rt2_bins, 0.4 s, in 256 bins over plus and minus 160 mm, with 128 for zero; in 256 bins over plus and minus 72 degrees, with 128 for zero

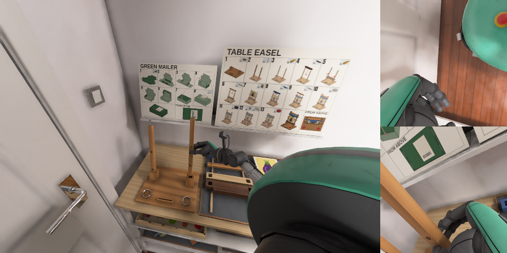R 451 -342 1018, 63 68 -38, 67 -72 -17, 15, tips 16 32 125, 25 62 126, 6 62 125, -10 43 56, -22 42 51. L 4 360 482, -68 16 -72, -73 -9 67, 25, tips 15 -27 124, 21 -67 126, 4 -66 125, -12 -68 122, -27 -70 109. Base. Head -36 31. Camera 83 -53 1450, 68 -50 -53, -59 -81 1

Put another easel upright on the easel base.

0 124 129 122 128 128 128 253 128 128 128 128 128 128 128 128 128 128 128 128 128 128 128 128 128 128 128 128 128 188 128 128 128 128 128 128 128 128 128 128 128 128 128 128 128 128 128 128 128 128
